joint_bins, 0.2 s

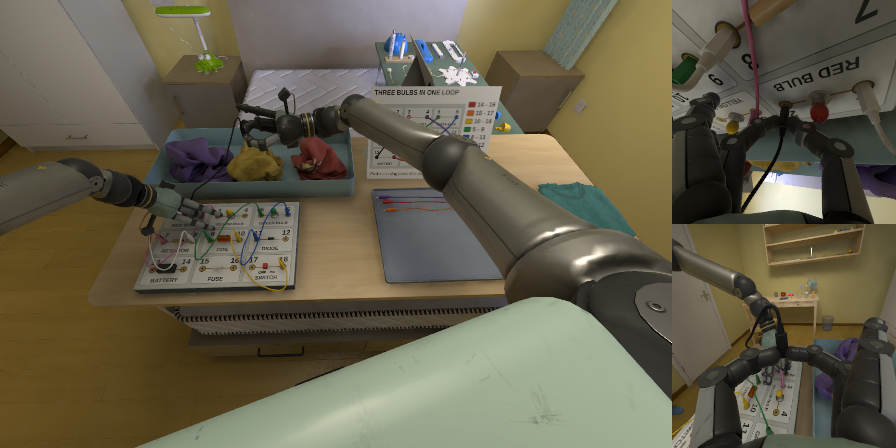R joints 70 20 -70 43 -36 59 134, 727 17 287, 7 100 0, 100 -7 -1, 5, tips 0 -13 129, 23 91 139, 0 9 131, -23 91 138. L joints 88 33 -120 61 -32 24 -7, 726 222 66, 28 -42 -87, 75 65 -7, 4, tips 0 11 144, 23 -78 145, 0 -10 146, -23 -89 140. Torso joints 768. Base. Head -19 54. Camera 125 -23 685, 55 -19 -81, -32 -95 0

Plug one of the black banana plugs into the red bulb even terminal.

128 127 127 127 128 129 128 0 128 128 128 128 128 128 128 128 128 128 128 128 125 127 128 125 130 128 127 0 128 128 128 128 128 128 128 128 128 128 128 128 128 128 128 128 128 128
